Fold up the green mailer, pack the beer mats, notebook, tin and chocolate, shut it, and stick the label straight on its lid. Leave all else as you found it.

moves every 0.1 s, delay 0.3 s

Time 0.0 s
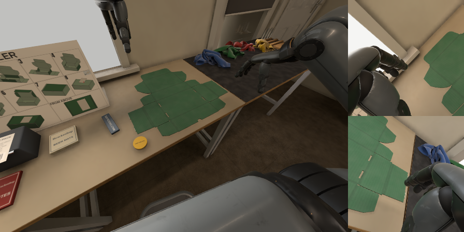C549 R575565359500600499468501595096t517487622i529606624m506607625r482607621e622560267 L462529358500600500532500405096t517513622i529394623m506393625r482393621e405511280 E481550

hold
R500499500 L500499500
R500495500e500495500 L500495500e500495500
R500490500e500490500 L500491499e500490500
R500486499e500486500 L500487499e500486500
R500483499e500483500 L500483500e500483500
R499479500e500480501 L500478500e501480500
R500475500e500479502 L500475500e502479500
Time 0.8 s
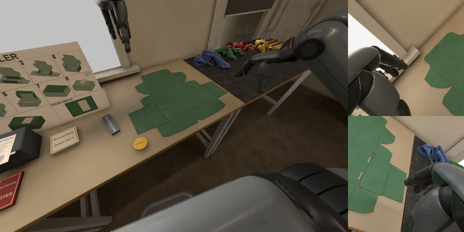C549 R575565359500600499468501595096t517487622i529606624m506607625r482607621e622559267 L462529358500600500532500405096t517513622i529394623m506393625r482393621e405510280 E481550

R500477500e500480502 L500477500e501480500
R500481500e500481500 L500480500e500481500
R500482500e500481499 L500482500e499481500
R500479500e500479500 L500479500e500479500
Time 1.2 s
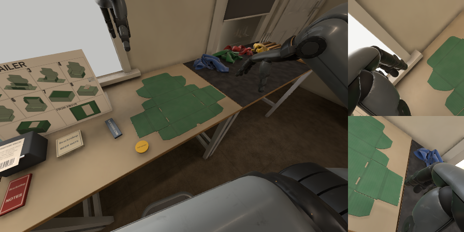C549 R575563359500600499468501595096t517487622i529606624m506607625r482607621e622559268 L462527358500600500532500405096t517513622i529394623m506393625r482393621e405510280 E481550

R500479500e500479500 L500479499e499479500
R500478499e500479500 L500478499e500478500
R500479499e500479500 L499479500e500479500
R500479500e500479500 L499479500e500479500
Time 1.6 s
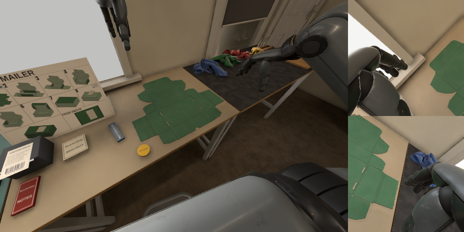C549 R575564359500600499468501595096t517487622i529606624m506607625r482607621e622558268 L462527358500600500532500405096t517513622i529394623m506393625r482393621e405509280 E481550

R500478500e500478501 L500478500e500479500
R500479500e500479500 L500479500e500479500
R500479500e500479500 L500479500e500479500
R500480500e500479500 L500480500e500479500
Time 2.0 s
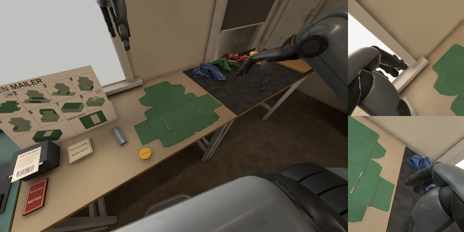C549 R575564359500600499468501595096t517487622i529606624m506607625r482607621e622558268 L462527358500600500532500405096t517513622i529394623m506393625r482393621e405509280 E481550

R500480500e500480500 L500480500e500480500
R500481500e500481500 L500481499e500481500
R500481500e500481500 L500482499e500481500
R500481500e500481500 L500481500e500481500
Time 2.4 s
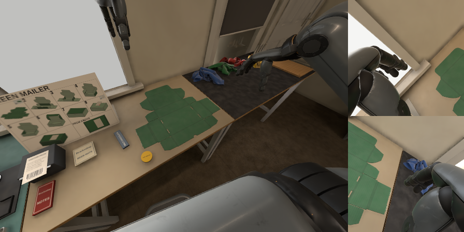C549 R575564359500600499468501595096t517487622i529606624m506607625r482607621e622558268 L462527358500600500532500405096t517513622i529394623m506393625r482393621e405509280 E481550

R500480500e500481500 L500480500e500480500
R500480500e500480500 L500480500e500480500
R500480499e500480500 L500480500e500480500
R500480499e500480500 L500480500e500481500
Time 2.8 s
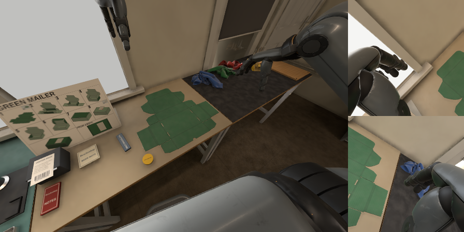C549 R575563359500600499468501595096t517487622i529606624m506607625r482607621e622559268 L462527358500600500532500405096t517513622i529394623m506393625r482393621e405510280 E481550

R499481500e500481500 L500481500e500481500
R499481500e500481500 L500481500e500481500
R500481500e500481500 L499481500e499481500
R500483500e500481498 L499483499e498481500
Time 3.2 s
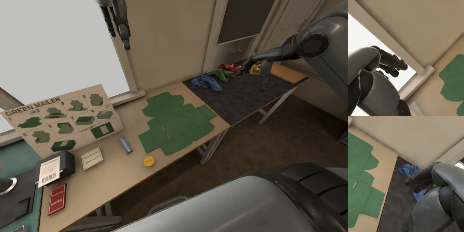C549 R575563359500600499468501595096t517487622i529606624m506607625r482607621e622559268 L462527358500600500532500405096t517513622i529394623m506393625r482393621e405510280 E481550

R500487500e500483497 L500487499e498483500
R500491499e500489498 L500491500e499489500
L500496500
hold
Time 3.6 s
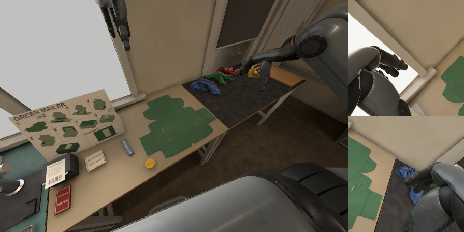C549 R575565359500600499468501595096t517487622i529606624m506607625r482607621e622559267 L462528358500600500532500405096t517513622i529394623m506393625r482393621e405510280 E481550

R500499501
hold
hold
E501500
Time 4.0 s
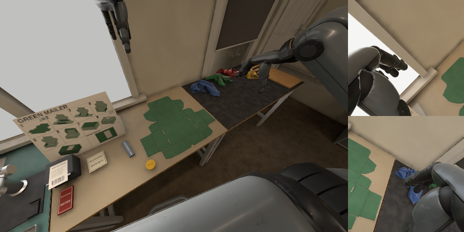C549 R575565359500600499468501595096t517487622i529606624m506607625r482607621e622560267 L462529358500600500532500405096t517513622i529394623m506393625r482393621e405511280 E481550

E514502
E538504
E562507
E570508
E556507
